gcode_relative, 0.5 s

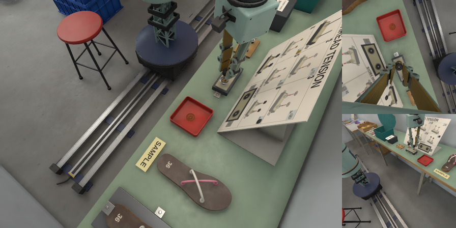R 670 -514 864, 0 0 -100, -87 49 0, 26. Camera 792 -947 1381, -31 34 -89, 82 56 -7

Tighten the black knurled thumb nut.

G91 G1 X-0.7 Y0.1 Z-0.1 A0.0 B0.0 C-44.1 S14.9
